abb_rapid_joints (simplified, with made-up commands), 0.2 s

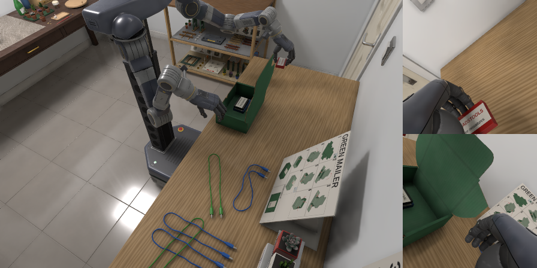R joints 30 32 -7 119 38 -111 -21, 451 -246 168, 12 6 -99, 90 42 14, 42, tips 15 18 124, 21 75 125, 4 75 125, -12 76 122, -27 77 110. L joints 53 59 -62 91 41 -80 22, 576 298 115, 0 0 -100, -100 -4 0, 39, tips 16 -18 124, 21 -73 126, 4 -73 126, -13 -72 122, -28 -69 109. Torso joints 633. Base. Camera 756 -826 848, -34 54 -77, 88 48 -5
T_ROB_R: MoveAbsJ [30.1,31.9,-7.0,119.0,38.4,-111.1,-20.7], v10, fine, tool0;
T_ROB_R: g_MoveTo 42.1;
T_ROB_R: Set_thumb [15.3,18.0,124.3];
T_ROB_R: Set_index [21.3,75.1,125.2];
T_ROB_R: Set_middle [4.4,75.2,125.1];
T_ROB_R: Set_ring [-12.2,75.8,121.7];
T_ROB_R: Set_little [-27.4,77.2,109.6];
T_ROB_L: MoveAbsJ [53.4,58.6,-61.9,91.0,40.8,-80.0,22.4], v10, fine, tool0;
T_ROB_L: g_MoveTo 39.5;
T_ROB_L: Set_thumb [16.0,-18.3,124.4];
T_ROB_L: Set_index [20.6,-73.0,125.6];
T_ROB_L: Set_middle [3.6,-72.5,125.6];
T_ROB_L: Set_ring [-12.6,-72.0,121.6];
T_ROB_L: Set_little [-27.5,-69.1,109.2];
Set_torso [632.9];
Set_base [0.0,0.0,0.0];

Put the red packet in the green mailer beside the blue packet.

T_ROB_R: MoveAbsJ [30.1,31.8,-7.0,119.0,38.4,-111.0,-20.8], v10, fine, tool0;
T_ROB_R: g_MoveTo 41.6;
T_ROB_R: Set_thumb [15.4,18.1,124.3];
T_ROB_R: Set_index [21.3,75.2,125.1];
T_ROB_R: Set_ring [-12.2,75.2,121.8];
T_ROB_R: Set_little [-27.4,77.4,109.6];
T_ROB_L: MoveAbsJ [54.9,56.6,-63.5,101.2,39.1,-85.7,27.8], v300, fine, tool0;
T_ROB_L: g_MoveTo 24.6;
T_ROB_L: Set_thumb [16.4,-35.8,120.5];
T_ROB_L: Set_index [20.3,-62.8,123.6];
T_ROB_L: Set_middle [3.8,-67.0,124.3];
T_ROB_L: Set_ring [-12.3,-69.5,121.0];
T_ROB_L: Set_little [-27.4,-69.8,109.2];
